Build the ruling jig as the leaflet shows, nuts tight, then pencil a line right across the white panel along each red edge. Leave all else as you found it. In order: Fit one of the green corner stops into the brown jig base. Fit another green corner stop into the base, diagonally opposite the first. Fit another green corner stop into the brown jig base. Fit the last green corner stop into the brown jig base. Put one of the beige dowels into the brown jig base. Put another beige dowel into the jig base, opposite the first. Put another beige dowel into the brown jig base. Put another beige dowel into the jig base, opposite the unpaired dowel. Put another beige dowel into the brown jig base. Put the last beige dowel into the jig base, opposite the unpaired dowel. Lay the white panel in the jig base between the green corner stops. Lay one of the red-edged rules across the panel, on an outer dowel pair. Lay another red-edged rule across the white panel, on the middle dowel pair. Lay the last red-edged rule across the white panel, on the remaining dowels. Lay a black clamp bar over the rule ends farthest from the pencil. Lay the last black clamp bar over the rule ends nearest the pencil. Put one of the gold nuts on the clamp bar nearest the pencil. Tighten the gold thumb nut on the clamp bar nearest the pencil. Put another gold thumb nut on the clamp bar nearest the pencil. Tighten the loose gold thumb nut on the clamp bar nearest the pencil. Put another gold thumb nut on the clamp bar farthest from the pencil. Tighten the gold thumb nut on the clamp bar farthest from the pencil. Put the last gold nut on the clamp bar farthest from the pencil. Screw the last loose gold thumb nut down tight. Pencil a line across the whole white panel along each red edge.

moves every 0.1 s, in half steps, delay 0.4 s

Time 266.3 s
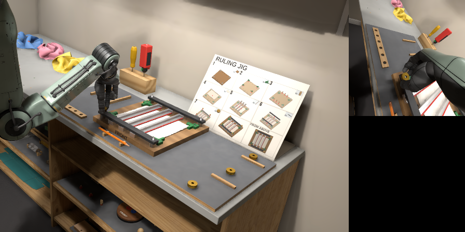C525 R448642562500600498498502600024t519535649i531578650m508578650r487549580e394626488

R498498500500570498500t505533487i498485495m499485493
R500498502500566498500r500500496
R500498502500564498500m500485494r500500497
R500498502500564498500t507530489r500500497
R500498502500562498500m499485494r500500497
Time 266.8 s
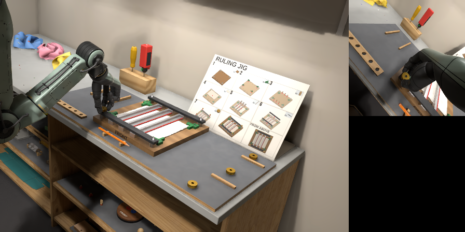C525 R448642562499600498540502592021t518537649i531577650m508577650r487549578e387626482

R501498502500538500500t510530489i496486496r500501497
R502498500500514500500t512531489m498481492r500501497
hold
Rt513531488i498488496r500501497
Rt510524492i498491497m498485494r500501498
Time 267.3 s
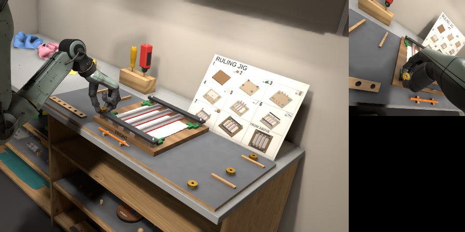C525 R448642562499600500587501550020t513538648i532575649m509579650r487549572e387626478

R502498499498498501500t503508498i499497499m499495498r500500501
R502498499498496501500t499500500i499500500m500501500
R503498497500494502500t499499500i500501500
R503496497500492500500m500502500
R502496499500492500500t499500500i500501500
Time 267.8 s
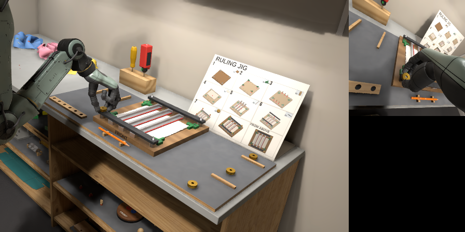C525 R448642562499600500587501549020t515537648i531575649m509579651r487551568e387626478

R500496500500494500500t499498500i500502500m500503500
R500484500t501493500i500507500m500506500r500499503
R505472495t504489499i500510499m500508499r500499506
R528474470t504489500i500512500m500509500r500499507
R551482443t503493500i500507500m500506500r500499506
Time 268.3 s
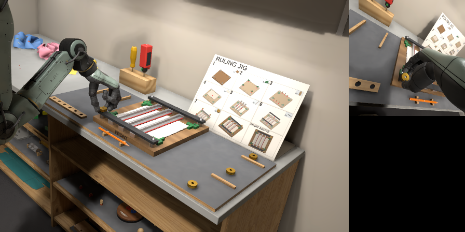C525 R448641562499600500584501554026t514534649i531577650m509581651r487550570e387626478

R562486431m499502500
R562486431t501499500
R562488433t501500500r500500501
R562490433499500498500m500499500
R564492432
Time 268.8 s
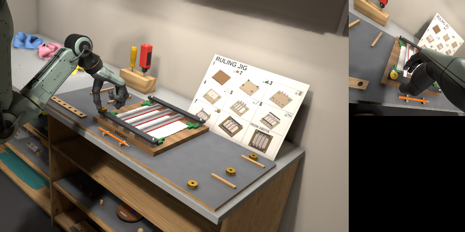C525 R456635554498600500584501555050t518522649i531590650m509592650r487548578e387626480

R565492430
R567494428
R570494425
R574494419
R577498416499500498500
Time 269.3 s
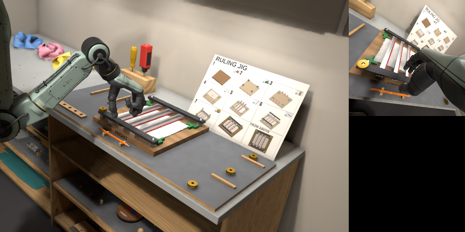C525 R473633535499600501584501555050t519522649i531590650m508591650r487548580e388626484

R581504413
R581510413
R581514413500502498500
R579520413
R579522413
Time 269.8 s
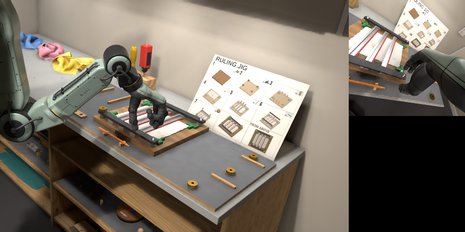C525 R493632513499600501583500555049t519522649i531590650m508590650r487548580e401626487

R579524415
R579526415499500498500
R576526420
R564520433
R545514451
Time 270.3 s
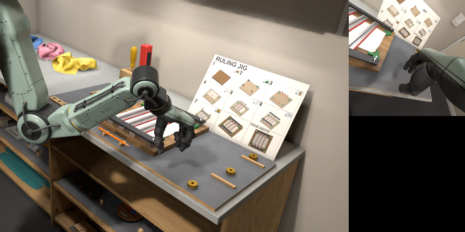C525 R513636491500600502584499555049t519522649i531590650m508590650r487548580e418623481

R522508479
R505502497
R499500504
hold
hold
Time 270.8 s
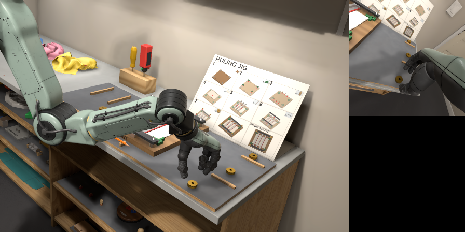C525 R532642470500600502584499555049t519522649i531590650m508590650r487548580e433617473

R498522508t500501500m500499500
R495542511500500498500t500504500i500496500m500495500
R495544511t500505500m500495500
R499532506t500505500i500496500m500495500
R498524501t500504500i500496500m500495500
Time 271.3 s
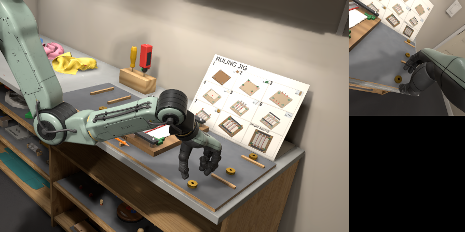C525 R532642470501600501584499555049t519522649i531590650m508590650r487548580e433617473

R498516500t500504500i500496500m500495500
Rt500504500i500496500m500495500
Rt500504500i500496500m500495500
Rt500504500i500496500m500495500
Rt500504500i500496500m500494500
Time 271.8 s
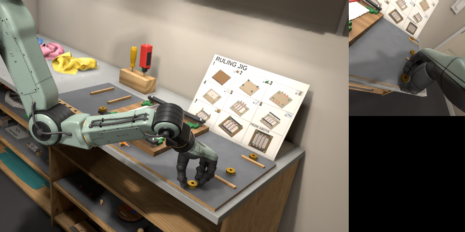C525 R531652472501600501584498555037t519528649i531585650m508583650r487548580e429619474

R500500500t500504500i500496500m500494500
Rt500499500i500496500m500500499
Rt500499500i500496500
R500498500i500496500
R500486500i500496500
